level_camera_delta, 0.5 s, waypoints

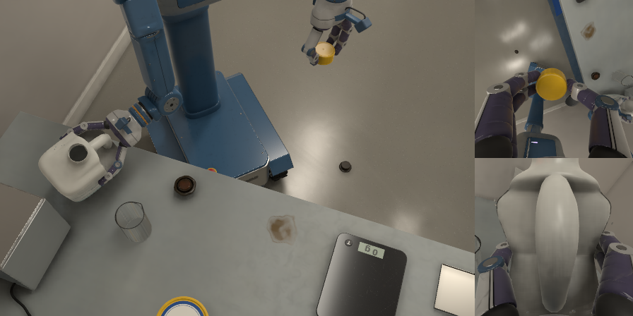R -403 977 570, -77 17 -62, -61 -49 63, 113, tips 0 -67 147, 12 64 148, -12 62 147. L 141 772 689, -5 100 -7, -73 -8 -68, 37, tips 0 25 145, 12 -28 146, -12 -30 146. Camera 2036, -4 87 50, 100 5 0

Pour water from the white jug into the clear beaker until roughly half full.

R506493499510500510485t500538503i500472503m500469501 L501499503500500500486t500468486i500530488m500526492
